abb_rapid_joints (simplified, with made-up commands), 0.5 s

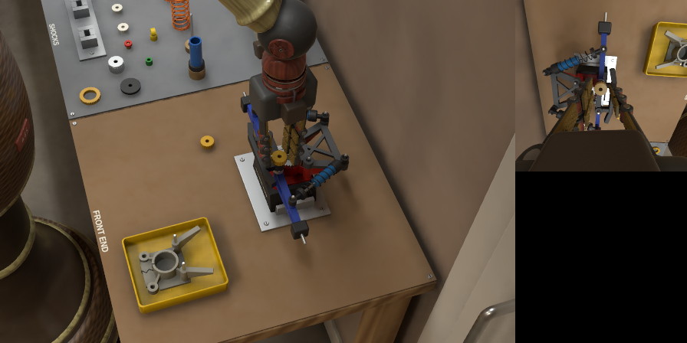R joints 4 28 30 77 0 45 53, 677 -44 147, 1 -1 -100, -84 -55 0, 31. Torso joints 341. Camera 738 -822 1191, -7 57 -82, 99 15 2
MoveAbsJ [3.9,27.8,30.3,76.6,-0.3,44.6,53.0], v10, fine, tool0;
g_MoveTo 31.0;
Set_torso [341.4];

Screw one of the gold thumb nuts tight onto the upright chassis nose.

MoveAbsJ [3.9,28.0,30.2,76.5,-0.3,44.9,-11.2], v10, fine, tool0;
